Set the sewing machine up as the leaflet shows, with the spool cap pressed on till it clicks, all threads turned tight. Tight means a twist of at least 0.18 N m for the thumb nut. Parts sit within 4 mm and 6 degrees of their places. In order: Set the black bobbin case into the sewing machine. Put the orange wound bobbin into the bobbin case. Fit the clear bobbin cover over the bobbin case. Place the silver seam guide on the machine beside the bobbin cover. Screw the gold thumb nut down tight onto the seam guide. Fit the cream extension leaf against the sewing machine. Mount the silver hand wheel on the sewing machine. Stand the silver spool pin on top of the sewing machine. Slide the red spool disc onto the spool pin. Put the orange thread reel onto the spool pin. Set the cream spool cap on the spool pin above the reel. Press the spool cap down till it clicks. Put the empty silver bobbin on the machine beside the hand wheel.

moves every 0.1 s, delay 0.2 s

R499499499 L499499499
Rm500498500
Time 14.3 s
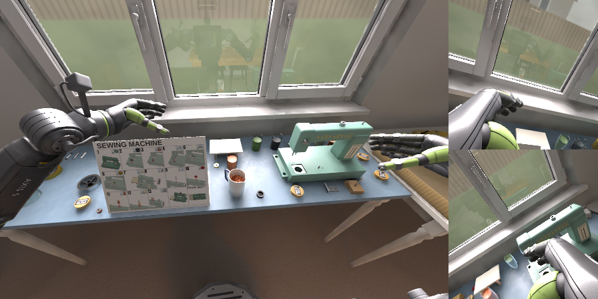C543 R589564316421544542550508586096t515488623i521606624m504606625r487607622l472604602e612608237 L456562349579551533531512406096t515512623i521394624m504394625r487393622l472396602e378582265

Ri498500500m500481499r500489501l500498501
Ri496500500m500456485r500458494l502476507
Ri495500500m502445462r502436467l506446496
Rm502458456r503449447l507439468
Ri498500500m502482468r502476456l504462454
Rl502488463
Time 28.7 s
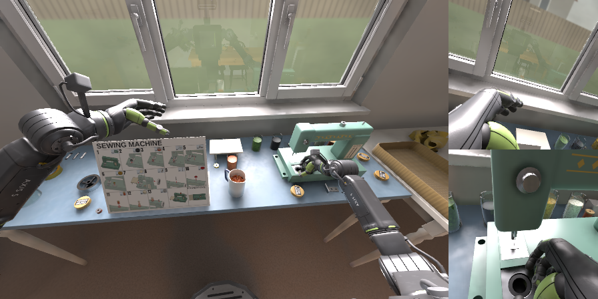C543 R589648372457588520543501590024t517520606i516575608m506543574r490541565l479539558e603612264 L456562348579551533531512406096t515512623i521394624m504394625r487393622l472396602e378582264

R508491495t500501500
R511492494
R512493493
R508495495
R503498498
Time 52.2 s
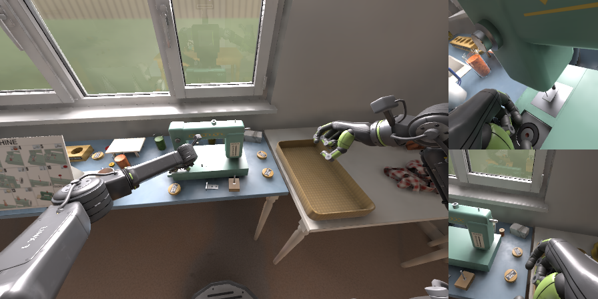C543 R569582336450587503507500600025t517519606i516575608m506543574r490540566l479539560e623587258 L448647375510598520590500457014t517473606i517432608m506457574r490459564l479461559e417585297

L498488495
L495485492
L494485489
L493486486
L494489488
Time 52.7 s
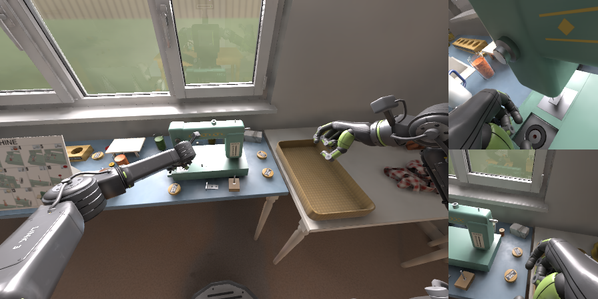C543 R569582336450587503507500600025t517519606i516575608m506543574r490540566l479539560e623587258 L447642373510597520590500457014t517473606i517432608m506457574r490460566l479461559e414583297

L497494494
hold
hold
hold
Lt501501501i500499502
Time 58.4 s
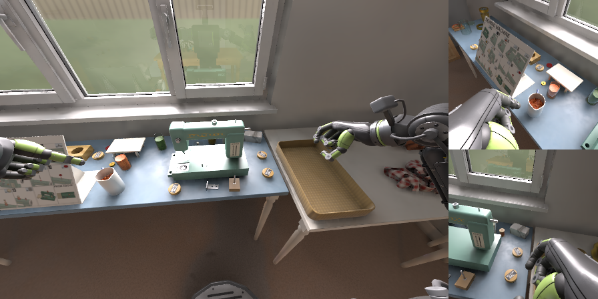C543 R569582337450587503507500600025t517519606i516575608m506543574r490540566l479539560e623587259 L403572316538581545592474470072t515512623i515394624m506457574r490460566l479461559e364554231

L539505493495502474500
L541503492494501472500
L543499490492499470500
L544494488490498467500
L543489487488497465500
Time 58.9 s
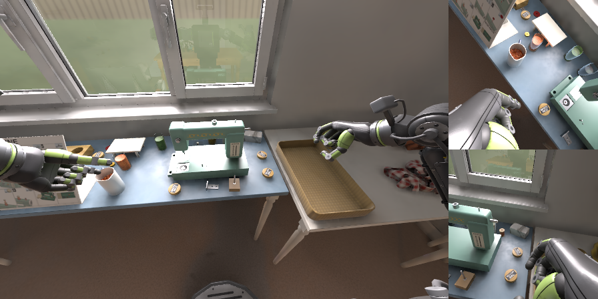C543 R569582337450587503507500600025t517519606i516575608m506543574r490540566l479539560e623587259 L426574313573558537568432473072t515512623i515394624m506457574r490460566l479461559e364555231

L541484486485495464500
L539479487482493463500
L535474489479492462500
L530471491476491461500
L524468494474490461500
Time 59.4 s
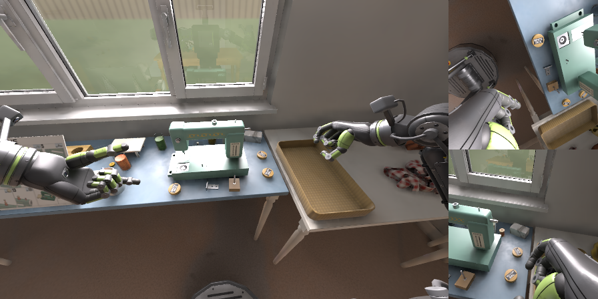C543 R569582337450587503507500600025t517519606i516575608m506543574r490540566l479539560e623587259 L450565306592510537510401502072t515512623i515394624m506457574r490460566l479461559e364555231

L518466498471489462500
L512466503468489462500
L506467507465489462500
L500471512463489463500
L495476516462489464500
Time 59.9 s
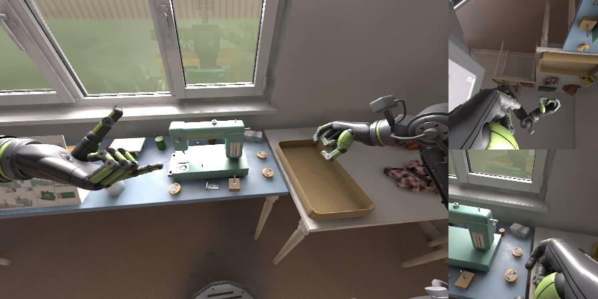C543 R569582337450587503507500600025t517519606i516575608m506543574r490540566l479539560e623587259 L460546306575476561441434546072t515512623i515394624m506457574r490460566l479461559e364556230

L491482519460489464500
L488489521459490465500
L486496521458490467500
L485504521457491468500
L485510520458492469500
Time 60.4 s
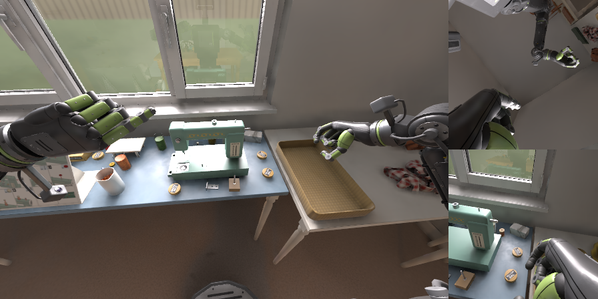C543 R569582337450587503507500600025t517519606i516575608m506543574r490540566l479539560e623587259 L455537317547495588415526547072t515512623i515394624m506457574r490460566l479461559e364557230

L486515518458492471500
L488520514458492472500
L490523510460493473500
L493526506461494475500
L495528503462494477500
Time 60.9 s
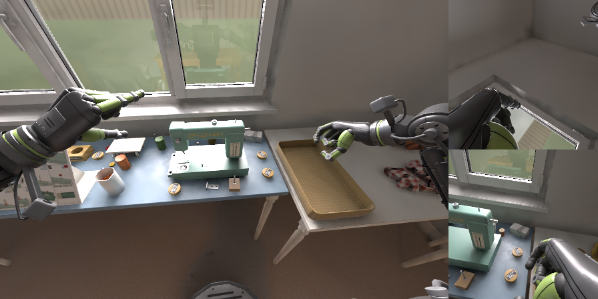C543 R569582337450587503507500600025t517519606i516575608m506543574r490540566l479539560e623587259 L448547326544543579445582486072t515512623i515394624m506457574r490460566l479461559e364557229

L497528499464494479500
L499527495465495480500
L501525492467496482500
L503523490470496484500
L504521488472497486500
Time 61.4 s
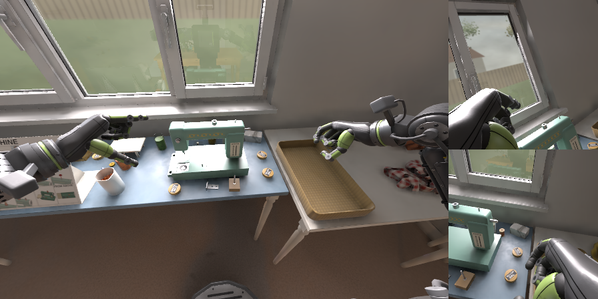C543 R569582337450587503507500600025t517519606i516575608m506543574r490540566l479539560e623587259 L447564325561566544483565426072t515512623i515394624m506457574r490460566l479461559e364557229

L504518487474497487500
L504515488477497489500
L504513488480498491500
L504510489483499493500
L503508491486499494500
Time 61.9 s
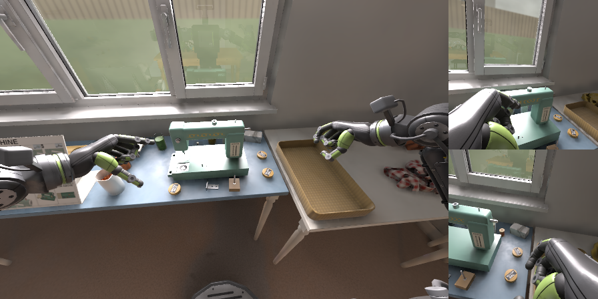C543 R569582337450587503507500600025t517519606i516575608m506543574r490540566l479539560e623587259 L449575318576564515500523403072t515512623i515394624m506457574r490460566l479461559e364557228

L503506492489499495500
L502504494492500497500
L501502496496500498500
L500500498498500499500
L500499499
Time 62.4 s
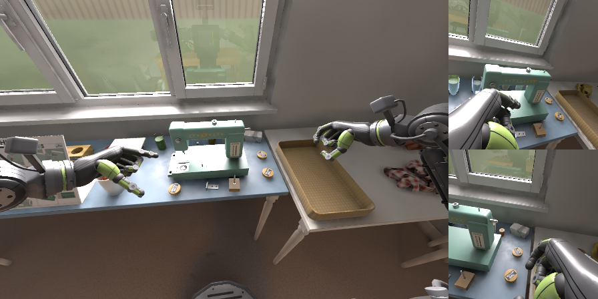C543 R569582337450587503507500600025t517519606i516575608m506543574r490540566l479539560e623587259 L451578313581558502502501400072t515512623i515394624m506457574r490460566l479461559e364558228

hold
hold
L500499500501503503500t500496501i500502501
L501498500501505506500t500484502i500511502
L501497500501508509500t500484501
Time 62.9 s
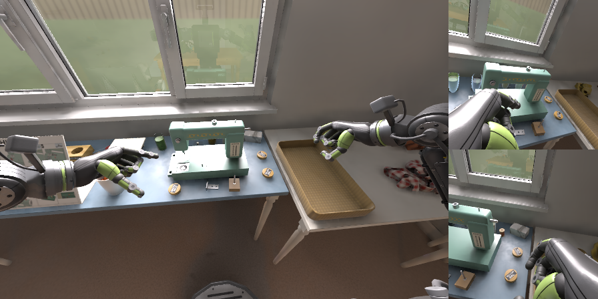C543 R569582337450587503507500600025t517519606i516575608m506543574r490540566l479539560e623587259 L451578313581558501502500400072t515512623i515394624m506457574r490460566l479461559e364558229

L501498501502510512500t500488500i500514500
L501498501502511513500t500491500i500511500
L501498501501511512500t500488500i500511500
L502498500501509509500t500486500i500512500
L501498499501506507500i500511500
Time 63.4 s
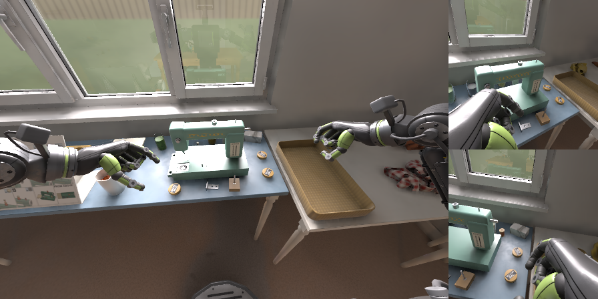C543 R569582337450587503507500600025t517519606i516575608m506543574r490540566l479539560e623587259 L451578313567573490484501401043t515493625i515413625m506457574r490460566l479461559e365561237

L500499499501503504500t500491500i500511500
Lt500492500i500512500
Lt500492500i500505500
Lt500497500i500505500
L500499499t500497499i500505499
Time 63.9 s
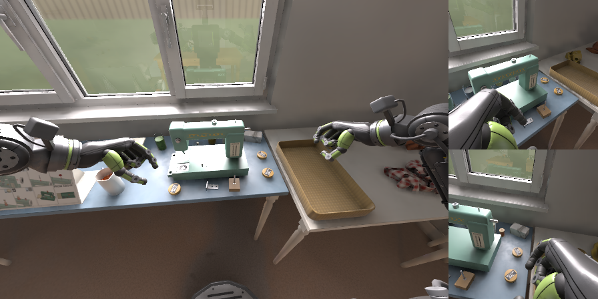C543 R569582337450587503507500600025t517519606i516575608m506543574r490540566l479539560e623587259 L451578313560579486476501403018t515477625i515430626m506457574r490460566l479461559e366562243

Lt500499500i500502500 B501500499
Lt501491498i501509498m500500499r500500499l500500499 B508504490
Lt500501500i499500500m500500501r500500501l500500501 B521510474
Lt499501500i499499500 B535516458
Lt499504501m500500501l500500501 B545519447
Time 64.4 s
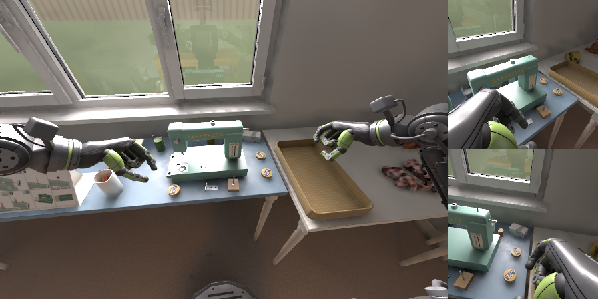C542 R569582337450587504507500600025t517519606i516575608m506543574r490540566l479539560e622587261 L451578313560579486476501403008t516470624i516437625m506457574r490460565l479461559e365562242

B549521443
B545520447
B536516456
B523509472
B510504487
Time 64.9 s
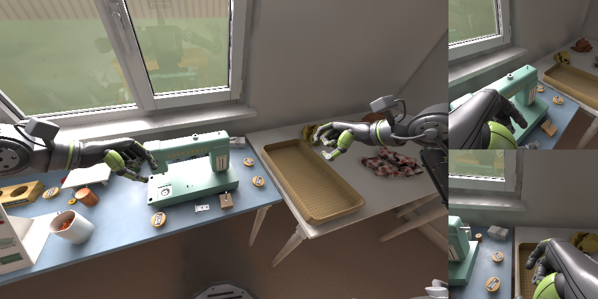C543 R570582336451587503507501600025t517519606i516575608m506543574r490540566l479539560e625587257 L452579313560579485476500403013t515473625i515434625m506457575r490460566l478461560e368562237

B508506488
B517515475
B530525458
B539531447
B542532443
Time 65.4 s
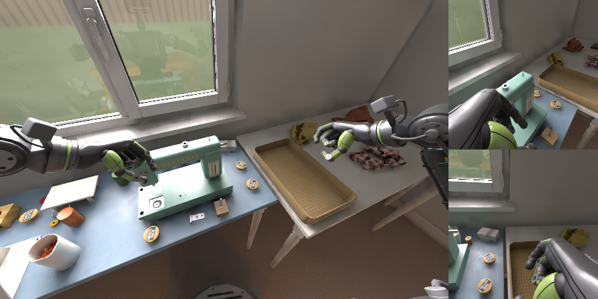C542 R568582337450586504507499600025t517519606i516575608m506543574r490540566l479539560e621587263 L451577314559580487476502403013t515473625i515434625m506457575r490460566l478461560e364562242

B539530447
B532525457
B520516472
B507505488
hold
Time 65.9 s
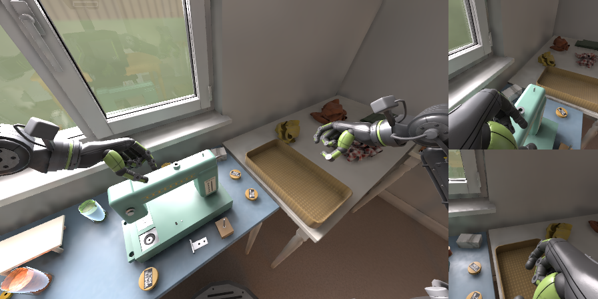C543 R570582336451587503507501600025t517519606i516575608m506543574r490540566l479539560e626587257 L452579312560579486476500403013t515473625i515434625m506457575r490460566l478461560e368562239

hold
hold
hold
hold
hold
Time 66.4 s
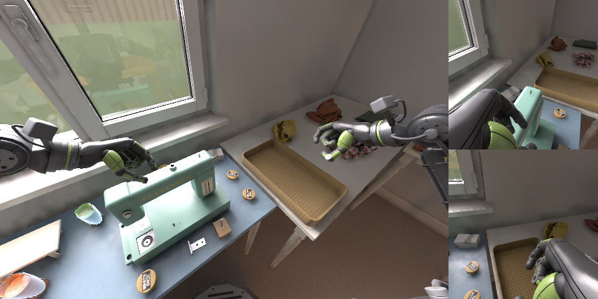C542 R569582337450587504507500600025t517519606i516575608m506543574r490540566l479539560e622587260 L451578313560579486476501403013t515473625i515434625m506457575r490460566l478461560e365562243

hold
hold
L497489502500501501500
L492478508501502502500
L488466514501503503500
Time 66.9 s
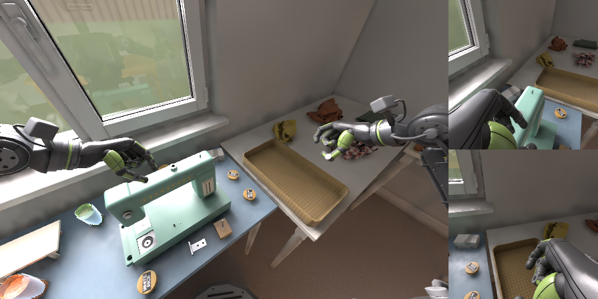C543 R569582337450587503507500600025t517519606i516575608m506543574r490540566l479539560e623587259 L451578313560579486476500403013t515473625i515434625m506457575r490460566l478461560e366562243

L484459518501504504500
L479460524502505505500
L474467529502505505500
L469480535502505505500
L467493538502505506500
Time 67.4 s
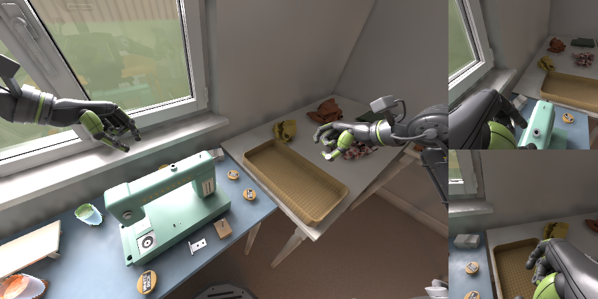C543 R569582337450587503507500600025t517519606i516575608m506543574r490540566l479539560e623587259 L442559324553583484469501405013t515473625i515434625m506457575r490460566l478461560e369560255

L470510534502504506500
L476525527503504505500
L483541518503504505500e501511501
L490552511503504505500e498515494
L493557507503505505500
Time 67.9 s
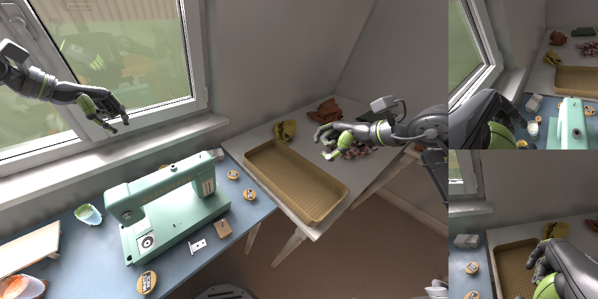C543 R569582337450587503507500600025t517519606i516575608m506543574r490540566l479539560e623587258 L427564342543589483460501408013t515473625i515434625m506457575r490460566l478461560e374560267

L495559506503505505500
L495560506503504505500
L495559506503504505500
L495558506503505505500
L495559506503505505500e505517500
